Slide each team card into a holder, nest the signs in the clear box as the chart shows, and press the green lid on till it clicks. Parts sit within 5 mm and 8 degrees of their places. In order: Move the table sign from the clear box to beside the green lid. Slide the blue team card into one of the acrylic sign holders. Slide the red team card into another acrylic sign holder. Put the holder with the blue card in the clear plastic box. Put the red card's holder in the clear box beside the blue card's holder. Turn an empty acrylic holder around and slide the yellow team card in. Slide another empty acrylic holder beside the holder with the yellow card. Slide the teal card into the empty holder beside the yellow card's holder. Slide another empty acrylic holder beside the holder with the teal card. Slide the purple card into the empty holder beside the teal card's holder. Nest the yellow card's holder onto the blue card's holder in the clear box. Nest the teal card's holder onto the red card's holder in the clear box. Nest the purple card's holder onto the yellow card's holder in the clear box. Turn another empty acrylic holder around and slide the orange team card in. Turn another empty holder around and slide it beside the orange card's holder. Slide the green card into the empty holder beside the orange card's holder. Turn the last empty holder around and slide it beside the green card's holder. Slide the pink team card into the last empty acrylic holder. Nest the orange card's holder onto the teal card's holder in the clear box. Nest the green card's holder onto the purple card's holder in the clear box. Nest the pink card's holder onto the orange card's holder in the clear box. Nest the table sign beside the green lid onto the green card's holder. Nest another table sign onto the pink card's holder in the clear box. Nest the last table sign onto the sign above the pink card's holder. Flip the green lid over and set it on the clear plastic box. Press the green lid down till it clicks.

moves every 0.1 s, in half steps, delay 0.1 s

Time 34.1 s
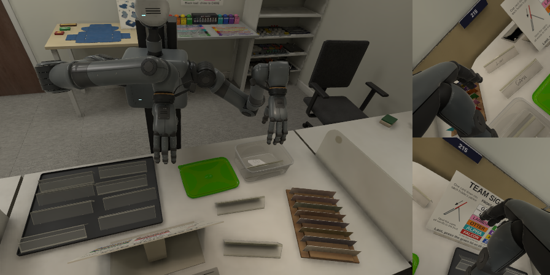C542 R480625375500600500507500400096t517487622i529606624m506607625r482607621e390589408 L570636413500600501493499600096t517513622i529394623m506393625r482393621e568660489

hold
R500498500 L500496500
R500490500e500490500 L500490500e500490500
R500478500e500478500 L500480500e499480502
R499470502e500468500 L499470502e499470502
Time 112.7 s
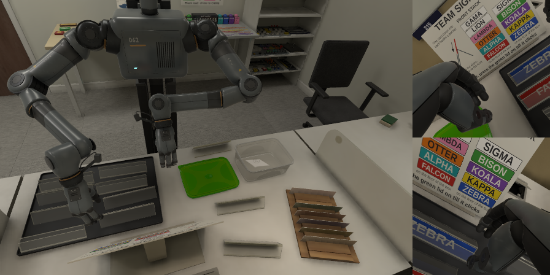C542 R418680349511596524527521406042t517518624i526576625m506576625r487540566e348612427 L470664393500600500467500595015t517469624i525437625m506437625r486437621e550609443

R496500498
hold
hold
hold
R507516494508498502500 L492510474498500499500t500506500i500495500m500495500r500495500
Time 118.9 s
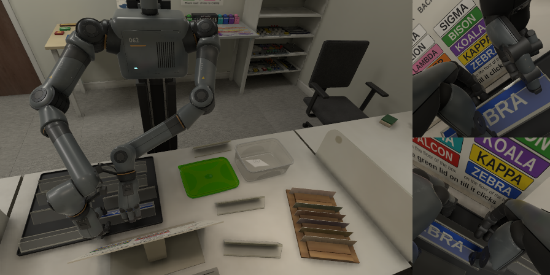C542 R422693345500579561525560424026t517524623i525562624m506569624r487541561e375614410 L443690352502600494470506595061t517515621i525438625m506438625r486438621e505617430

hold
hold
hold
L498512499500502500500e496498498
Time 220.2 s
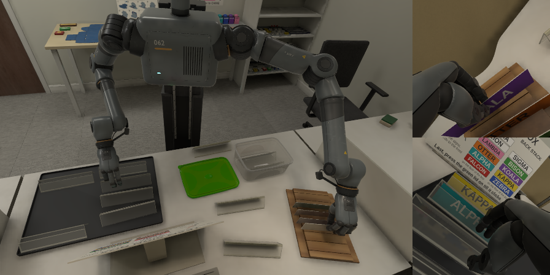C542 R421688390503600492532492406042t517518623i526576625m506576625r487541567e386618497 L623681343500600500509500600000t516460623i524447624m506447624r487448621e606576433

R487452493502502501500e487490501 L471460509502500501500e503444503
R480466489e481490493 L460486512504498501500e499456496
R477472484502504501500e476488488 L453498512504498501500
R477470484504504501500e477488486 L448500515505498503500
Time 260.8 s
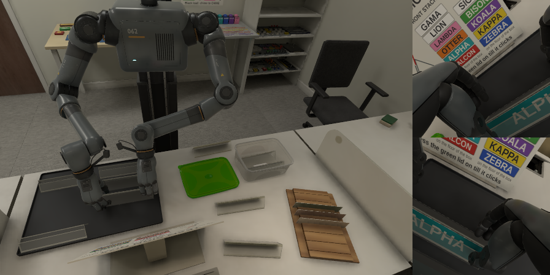C542 R416694368511594532525528407028t517523624i525565625m506571625r487541566e360632453 L454685375499600503474497596060t517515621i525439625m506438625r486438621e527616440

Rt500504500i500499500m500499500
Rt501509498i500499499m500497499r500500499
Ri500499499r500500497
R501500498504500500500i500496499m500496499
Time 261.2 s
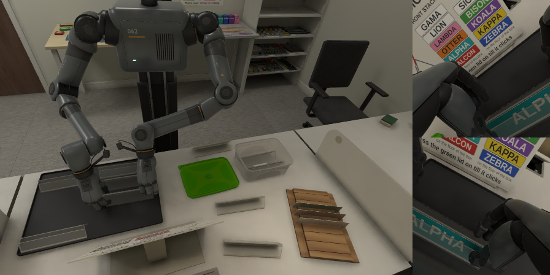C542 R416694368511594532525528407025t517526623i525564624m506570624r487541565e360632453 L454685375499600502474497596060t517515621i525439625m506438625r486438621e527616440

R502500496512500503500r500500497
R502500494515500505500t500506499r500500497
R501500492517498505500
R501498492519498506500t500507499
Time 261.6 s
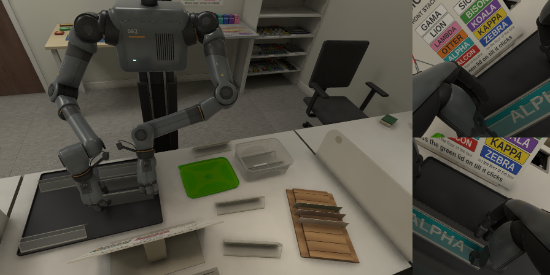C542 R416693367509591541525538411025t517525624i525563624m506569624r487541561e362630447 L454685375499600502474497596060t517515621i525439625m506438625r486438621e527616440

R503498493519500506500
R503500493519500506500 L488504497e488496493
R503500493519500506500 L467512490e466498488
R501500492518500503500 L452518486500502500500
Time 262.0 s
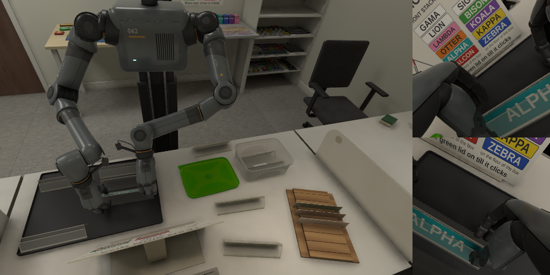C542 R417693366505584554523551417024t517525624i525563624m506569624r487541561e367628439 L451686374499600503474497596060t517515621i525439625m506438625r486438621e524616438

R501502492518500503500 L445520485
R501502494514500504500 L447520486
L449518487500502500500
L459514489
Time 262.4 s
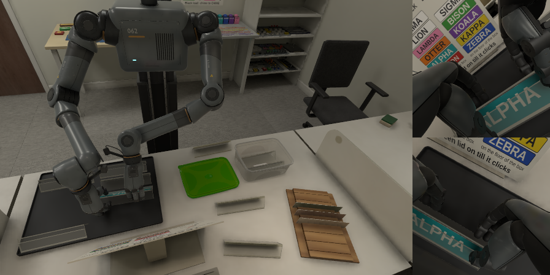C542 R417692365503579561521560423024t517525624i525562624m506568624r487541561e370627434 L439690371499600503475497597060t517515621i525439625m506438625r486438621e511618437

hold
hold
hold
hold
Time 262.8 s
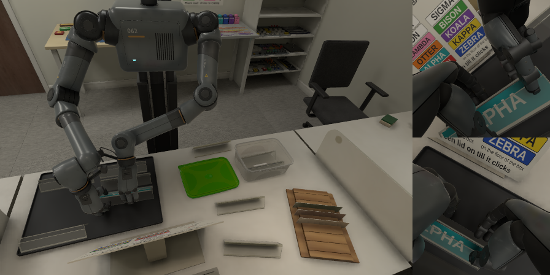C542 R417692365503579561521559423024t517525624i525562624m506568624r487541561e370627434 L437691370499600503475497597060t517515621i525439625m506438625r486438621e508618437

hold
L498500499
L498502499
hold
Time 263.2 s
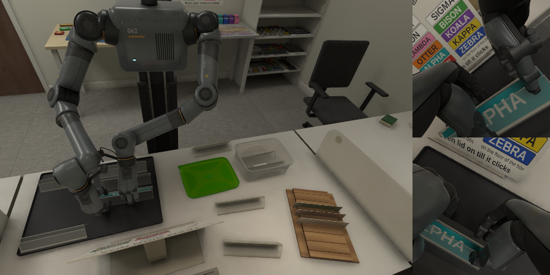C542 R417692365503579561521559422024t517525624i525562624m506568624r487541561e370627434 L437691370499600503475497597060t517515621i525439625m506438625r486438621e508618437

hold
hold
L501510498494502499500
L499518497488502497500
L498524499488502497500
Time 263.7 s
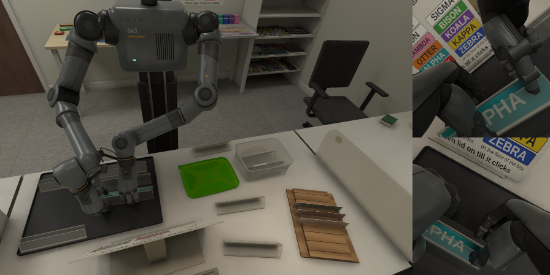C542 R417692365503579561521559422024t517525624i525562624m506568624r487541561e370627434 L437693370500600500476500597060t517515621i525439625m506438625r486438621e508619437

L498524499492502499500e490504502
L500516500496502498500
hold
hold
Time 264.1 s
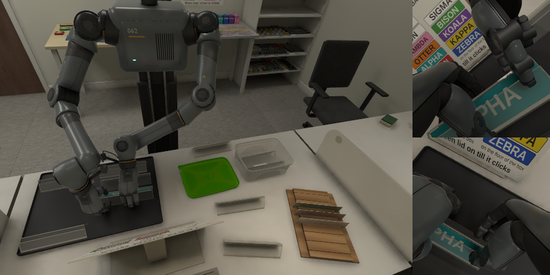C542 R417692365503579561521559422024t517525624i525562624m506568624r487541561e370627434 L437696370502600495478506597060t517515621i525439625m506438625r486438621e506619438

hold
Lt498494501i500505498m500505497r500505498
hold
Lt499494501i500505498m500505497r500505498
Lt500492501i500505498m500505497r500505498
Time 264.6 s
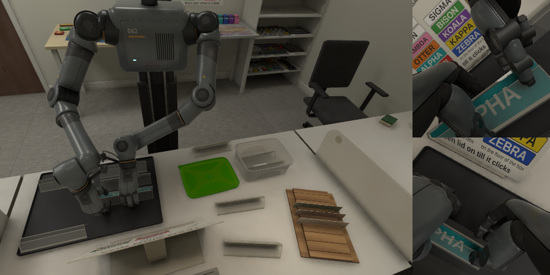C542 R417692365503579561521559422024t517525624i525562624m506568624r487541561e370627434 L437696370501600495478506597049t516509622i524444623m506443622r486443619e506619438

Lt500490502i500505498m500505498r500505498
Lt500486502i500505498m500505497r500505498
Lt500486502r500505498
hold
Lt500490502
hold
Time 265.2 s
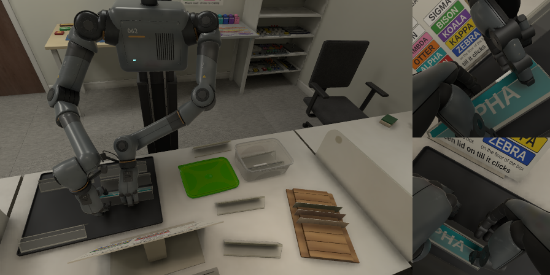C542 R417692365503579561521559422024t517525624i525562624m506568624r487541561e370627434 L436696370501600495478506597045t516507623i524445623m506445621r487446618e506619438

hold
R499500502t501504499i500499500m500499500
R499498502t500501500i500501500m500500501
Rt500499500m500501500
R498494499t500498500i500501500m500502500
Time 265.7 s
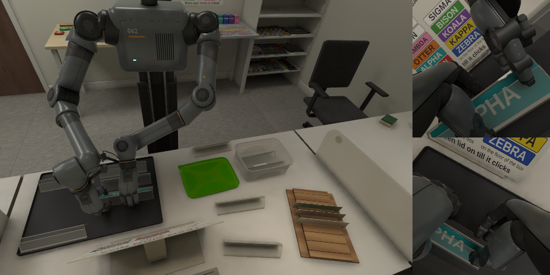C542 R417692365503579561521559422025t517525624i525564625m506569625r487541561e370627434 L437696370501600495478505597046t516508623i524445622m506445620r487446617e506619438

R486476496t500497500i500502500m500503500
R471458492t500496500i500503500m500503500
R448452489498500499500t500495500i501509500m500505500r500500502
R434454487496500498500i501509500m500503500r500500504e456478507 L499494502
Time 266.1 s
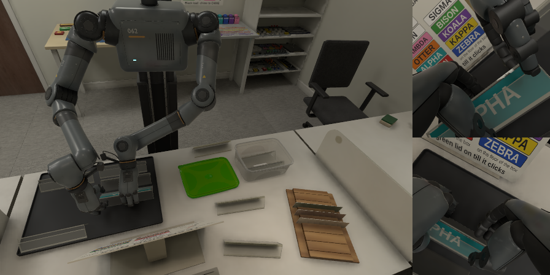C542 R412686364503579561521559422032t517521624i525567625m506572625r487541561e366625435 L437696370501600495478506597046t516508623i524445622m506445620r487446617e506619438

R435460494486500498500t500498500r500500504 L506470502
R448468504474502495500r500500503 L517442507
R462474512468502493500 L545434522
R468476513466502492500r500500501 L573436534500498500500e596482504
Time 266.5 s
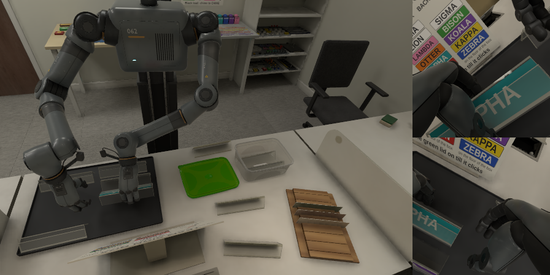C542 R400679363506587549522547415040t517518624i526575625m506575625r487540566e354623444 L439688371501600495478506597046t516508623i524445622m506445620r487447617e516617437

R475480513470502494500 L588442538e604478512
R480486511476500494500 L593446538502498501500e603476523
R489494506488500497500 L594454540e599476534
R496498500 L595458543503498499500e595472541
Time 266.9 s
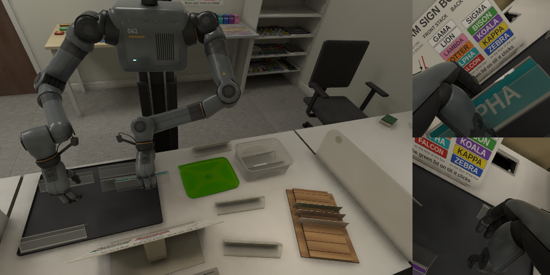C542 R395675365510595531524528407040t517518624i526575625m506575625r487540566e348623455 L458676379501600495476505597046t516508623i524445622m506445620r487447617e538612442

L600470545e592470549
L605484545e590466559
L604494547503498499500e583464564
L606496548e578458571
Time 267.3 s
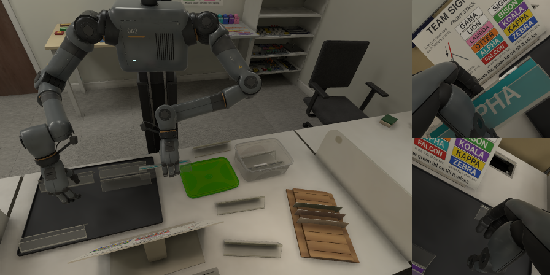C542 R395675365510595531523528407040t517518624i526575625m506575625r487540566e348623455 L480670388501600495475505597046t516508623i524445622m506445620r487447617e557605454

L604500547e572452575
L605500545502498501500e564444578
L604500547e556438581
L604498547503498499500e549432582
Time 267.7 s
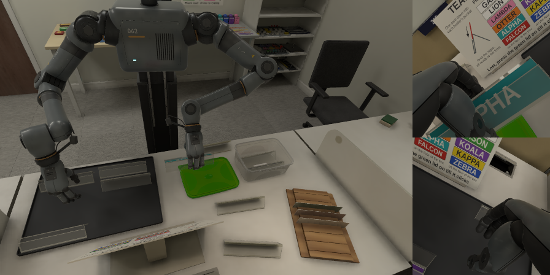C542 R395675365510595531523528407040t517518624i526575625m506575625r487540566e348623455 L502670398500600496474504596046t516508623i524445622m506445620r487447617e572594471

L602500546e538428578
L605500545
L602498546502498501500
L602498546
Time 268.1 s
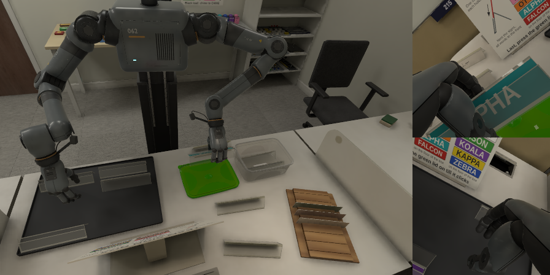C542 R395675365510595531523528407040t517518624i526575625m506575625r487540566e348623455 L524670408501600497473503596046t516508623i524445622m506445620r487447617e578578488

L605500545502498501500
L605500545
L605498545503498499500
L602498546
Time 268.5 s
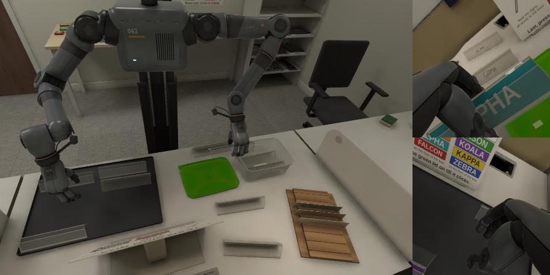C542 R395675365510595531523528407040t517518624i526575625m506575625r487540566e348623455 L547670418500600498472502596046t516508623i524445622m506445620r487447617e578562500

L602498546502498501500
L603500544
L592500540502498501500
L576500535
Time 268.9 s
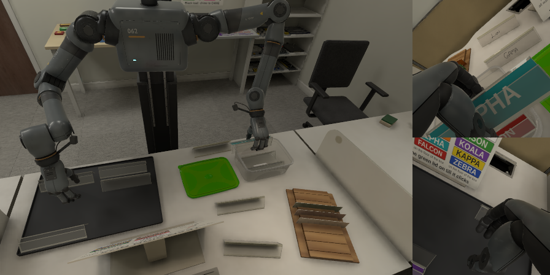C542 R395675365510595531523528407040t517518624i526575625m506575625r487540566e348623455 L569670427500600499471501596046t516508623i524445622m506445620r487447617e575552505

L545498522502500501500
hold
L502498501
hold
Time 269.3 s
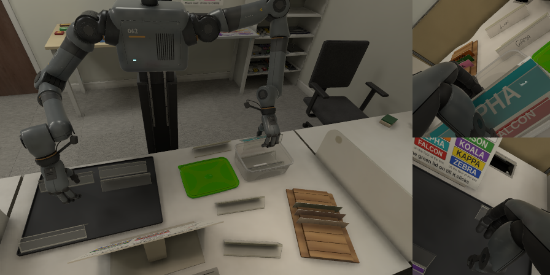C542 R395675365510595531523528407040t517518624i526575625m506575625r487540566e348623455 L577670431500600499471500596046t516508623i524445622m506445620r487447617e574550505

L500500500
R505500504498500499500t500498500i500502500m500502500
R519502526490498502500 L501504498491500496500
R540506550481498503500 L503508497482500492500
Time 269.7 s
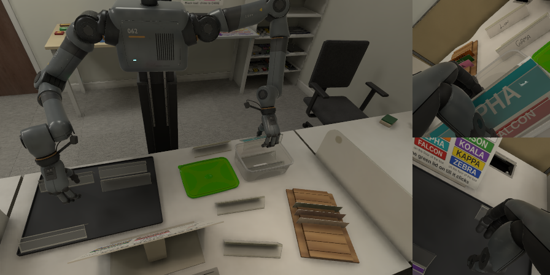C542 R395675365510595529524527407042t516518624i526576625m506576625r487540566e348624458 L577671430500600499471501596046t516508623i524445622m506445620r487447617e574551505

R555506569474496504500 L503510497475502492500
R563504577470496504500 L502512496471502492500
R565504581470496504500 L502514496471502492500
R566506579472496505500 L500522496475504493500
